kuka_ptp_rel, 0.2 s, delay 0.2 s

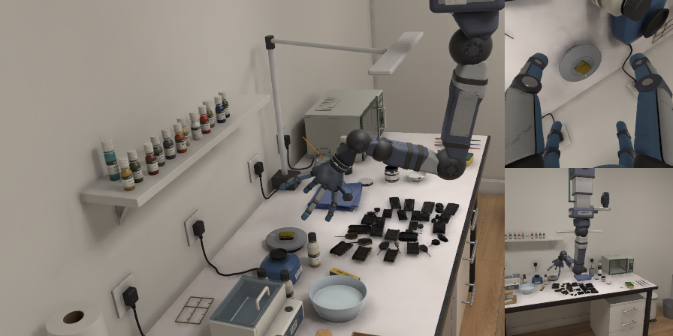R joints -108 3 114 -6 -75 4, -157 445 896, -23 63 -74, -26 70 67, 150, tips 0 -86 147, 86 0 147, 0 86 147, -86 0 147. Torso joints 483. Base. Camera -1638 -232 1731, 80 46 -40, 45 -89 -13

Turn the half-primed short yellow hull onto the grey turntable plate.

END
